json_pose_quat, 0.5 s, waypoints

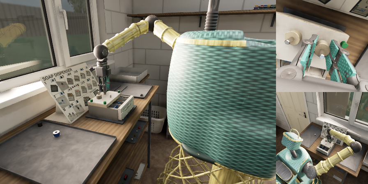R 633 -37 1039, 0 0 -100, 11 -99 0, 30. Base. Camera 13 737 1397, 41 -83 -37, -90 -44 -1
{"arm": {"position": [0.633, -0.037, 1.039], "rotation": [0.002, 0.998, 0.057, -0.001], "gripper": 0.030}, "base": [0.000, 0.000, 0.000]}

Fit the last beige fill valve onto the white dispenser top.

{"arm": {"position": [0.633, -0.037, 1.021], "gripper": 0.000}}
